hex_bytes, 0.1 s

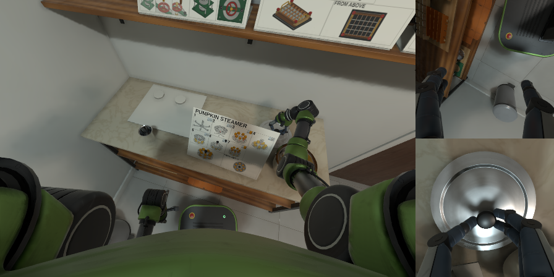R 433 789 508, 3 100 -2, 89 -4 -45, 26, tips 0 -21 144, 12 23 146, -12 22 146. L -228 868 80, -8 96 28, 4 28 -96, 126, tips 0 75 145, 12 -74 147, -12 -74 147. Base. Camera 1645, 0 87 50, 100 0 0

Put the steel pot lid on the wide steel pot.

80680A7597FF7FB80EE978008008008008008008007F27FE800800800800800800000800800800800800800800800800800800800
